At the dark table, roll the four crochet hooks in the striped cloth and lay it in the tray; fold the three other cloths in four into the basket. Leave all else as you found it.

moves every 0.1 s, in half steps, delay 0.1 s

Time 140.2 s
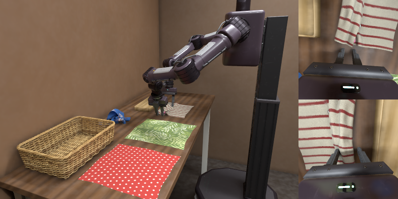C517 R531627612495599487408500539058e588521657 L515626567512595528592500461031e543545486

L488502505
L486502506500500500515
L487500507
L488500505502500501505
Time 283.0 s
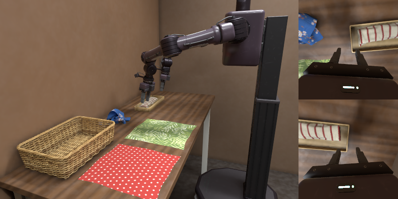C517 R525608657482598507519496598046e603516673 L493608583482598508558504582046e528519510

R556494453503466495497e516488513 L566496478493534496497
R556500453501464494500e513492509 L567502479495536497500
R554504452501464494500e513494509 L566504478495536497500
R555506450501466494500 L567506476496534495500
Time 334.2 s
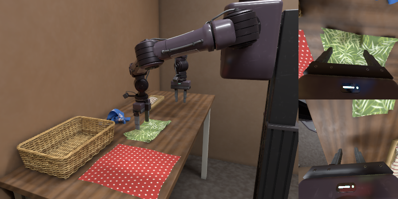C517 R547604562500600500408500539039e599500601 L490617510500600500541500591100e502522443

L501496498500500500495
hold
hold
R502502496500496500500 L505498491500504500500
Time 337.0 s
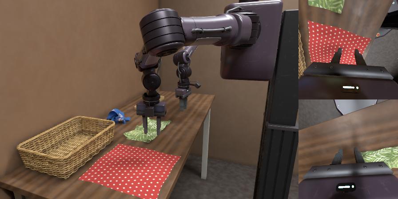C517 R549611544500600500447500415036e584503596 L503601447500600500596500473041e512504380

R501506494500486500500 L507500474498516499500
R502504496
R503502499500498500500
hold
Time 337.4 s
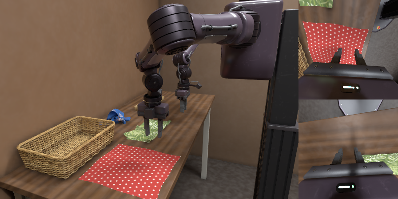C517 R548612542500600500458500409036e582503595 L504600441500600500592500461041e515503375

L503502499
hold
B506502500
B516506499
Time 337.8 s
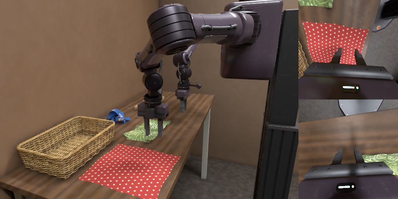C517 R548612542500600500458500409036e582503595 L504600441500600500592500461041e515503375

B528510498
B536512498
B542514498
B543515498
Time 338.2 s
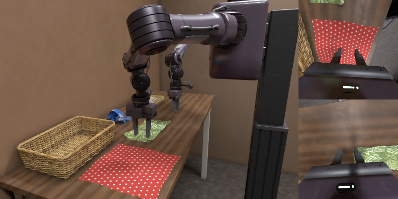C517 R535612544500600500458500409036e571503596 L490600443500600500592500461041e504503376

L503500499 B541515498
B536513498
B529510498
B519507499
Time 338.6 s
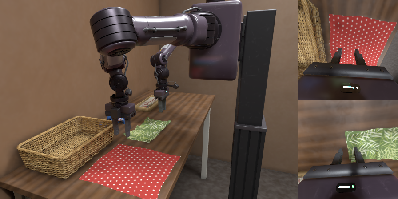C517 R516612545501600500457500410036e553503597 L471600444500600500592499460041e484503378

B508503500
hold
hold
hold
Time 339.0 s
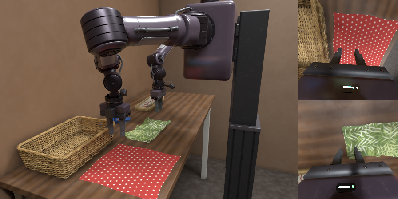C517 R513611545500600500457500410036e548503597 L468600445500600500592500460041e478503378

hold
hold
hold
hold
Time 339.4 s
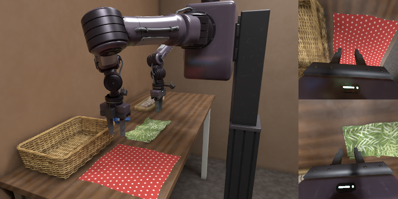C517 R513612545500600500457500410036e548503597 L468600445500600500592500460041e478503378

R501514498
R497528496499498502500
R494544495497496501500
R492552494496496503500
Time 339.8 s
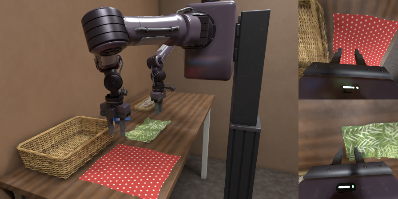C517 R512616545500600499458499409036e547505597 L468600445500600500592500460041e478503378

R494548495
R496538495
R499528497
R501520498
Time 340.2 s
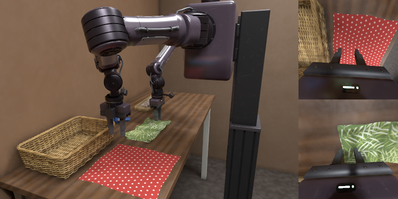C517 R511625543499600498459498409036e544511595 L468600445500600500592500460041e478503378

R502514501
R502510501
hold
hold
R501504498497500501495
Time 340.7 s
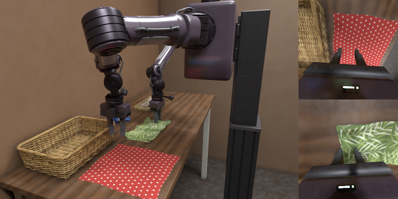C517 R511627544499600498459498409036e544513594 L468600445500600500592500460041e478503378

hold
R500504496
hold
R499504493500500500504
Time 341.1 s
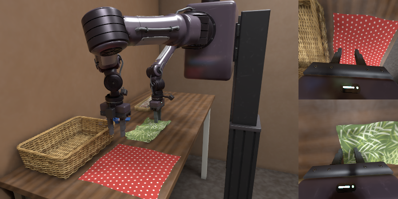C517 R511627543499600498459497409035e544513595 L468600445500600500592500460041e478503378

R499504493500500500504
R499504493500500500504
R499504493500500500504
R499504493500500500504
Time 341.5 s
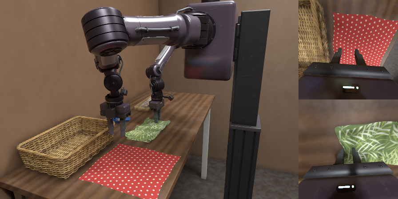C517 R510627542499600498459498409019e542513594 L468600445500600500592500460041e478503378

R499504493500500500504
R499504493500500500504
R501504494500500500504
R500504496498500499504
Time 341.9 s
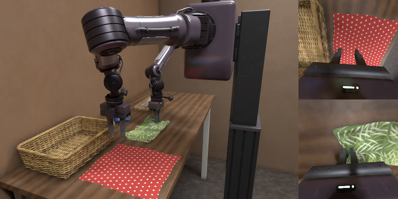C517 R510627541499600498459498409011e541513593 L468600445500600500592500460041e478503378

R500504496498500499504
R500504496499500502504
R502504496500500500504
R502504496500500500500
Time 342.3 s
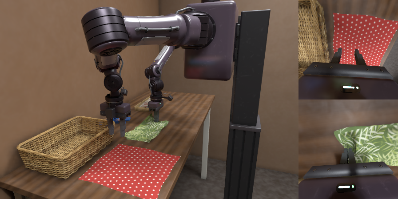C517 R509627540499600498459497409002e541514593 L468600445500600500592500460041e478503378

hold
R503504499
hold
hold
R504496497
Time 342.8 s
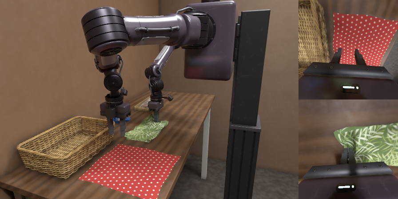C517 R509627540499600498459497409002e541514593 L468600445500600500592500460041e478503378

R502486496503500499500
R498474495503502499500e490482497
R497466492503502499500e488476496
R499470493
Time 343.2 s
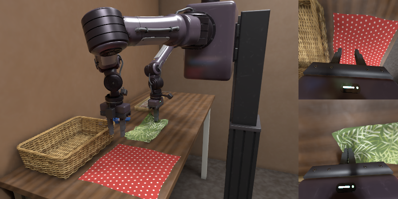C517 R509623539499600499459498409002e540512592 L468600445500600500592500460041e478504378

R500480496503502499500
R501490498
hold
hold
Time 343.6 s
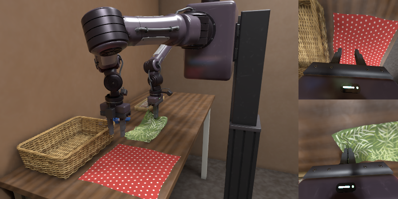C517 R508619538500600500458500409002e539509592 L468600445500600500592500460041e478503378

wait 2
R500498496 L502500496500506500500
R497492492 L501500494500512500500
R495484484 L500500487500520500500
R490480477 L500498482500528500500
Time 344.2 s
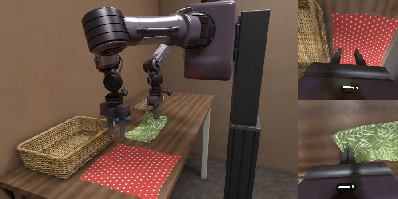C517 R508618537500600500458500409002e538509592 L468600444500600500590500456041e479503377

R487476473500502500500 L499496479502532501500
R487476473 L499498479502534501500
R488476471501502498500 L499498484500536500500
R487478468 L501498489500536500500
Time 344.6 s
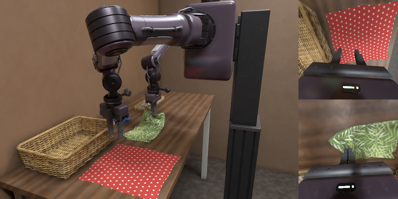C517 R505613532500600500457500410002e534507589 L467599440500600500577500436041e483503373

R484480465503500499500 L501500494500534500500
R485482463505500498500 L502502496499534502500
R484484462 L503502499499536502500
R483486464503500499500 L503502499500536500500
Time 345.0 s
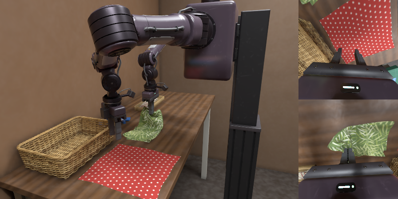C517 R502608524501600502457503410002e527506582 L467599438500600500557500418041e484503372

R483490464504500497500 L502500501500534500500
R484498462505500498500 L502500501500534500500
R484504462505500498500e466500453 L502502501500534500500e495494504
R485508463e468500449 L503502499500534500500
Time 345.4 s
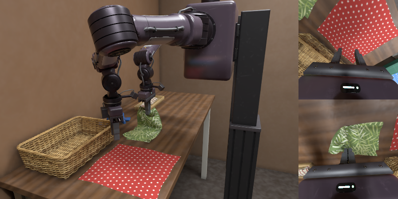C517 R497606516503600506457506410002e519506574 L467599438500600500533500405041e484503372

R485512463503500499500e471496451 L502500501500536500500
R485514463503500499500e471490447 L502500501500534500500
R486516466505500498500e476496447 L502502501500534500500
R487520468 L503502499500534500500
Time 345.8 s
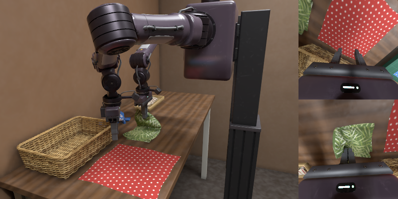C517 R493608507504600508457509410002e513504562 L467599438500600500506500400041e483502372

R489526474503500499500 L503500499500534500500
R490528477503500499500 L504500502500534500500
R490528477503500499500 L504500502500534500500
R491526478 L503502499500532500500
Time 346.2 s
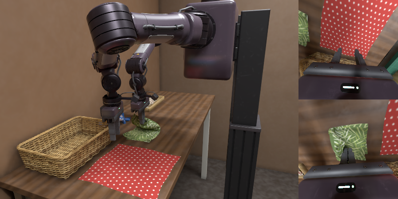C517 R490613501506599511457512411002e509508553 L467599438500600500480500402041e483502373

R495520484502500501500 L503502499500522500500
R497512492 L502500501500514500500
R499506497
R501504498500500500500
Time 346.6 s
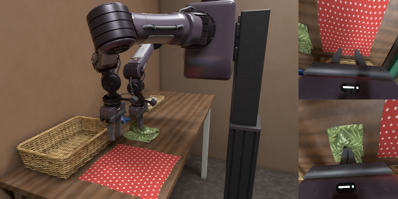C517 R488617497506599513457514411002e508511547 L467599438501600500462500408041e483502373

R502502501
hold
hold
hold
R504500502 L504502502
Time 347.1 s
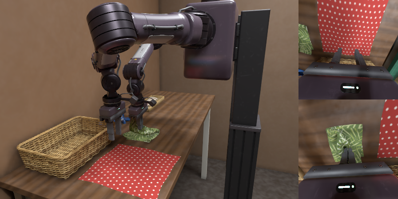C517 R488617497506599513457514411002e507511547 L467599438501600500462500408041e483502373

hold
hold
L504500502
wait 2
R502504501501500498500
R501508498504500497500
R501512494506500497500
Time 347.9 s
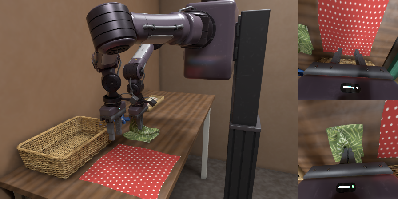C517 R488617497506599513457514411002e507511547 L467599438501600500462500408041e483502373

R499514493508500497500
R499516493508500497500
R499516493506500497500
R499516493
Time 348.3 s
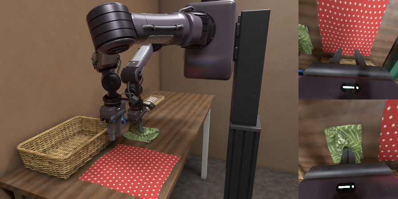C517 R488621495509598519457521412002e506514538 L467599438501600500462500408041e483502373

R499516493502500501500
R500514496
R501510498
R501506498
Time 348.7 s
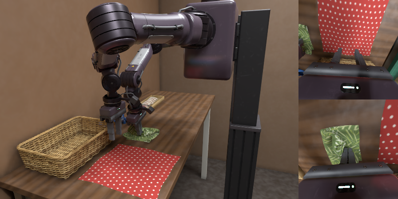C517 R487623494510597520457522412002e506516536 L467599438501600500462500408041e483502373

hold
hold
hold
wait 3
R502500501497500501510
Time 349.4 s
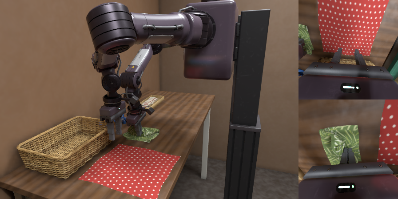C517 R487624494510598520457522412002e506516535 L467599438501600500462500408041e483502373

R501500498494500503513
R502502496488500505500
R500502496486500506523
R498502495485500508500
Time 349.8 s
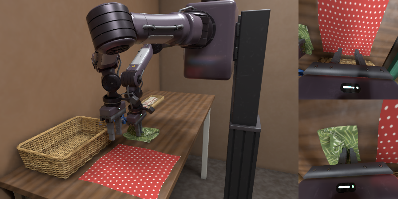C517 R487624493507599514457516411017e507516539 L467599438501600500462500408041e483502373

R499504493484500510510
R498506490485500508500
R497504489486500506503
R495504484488500505500
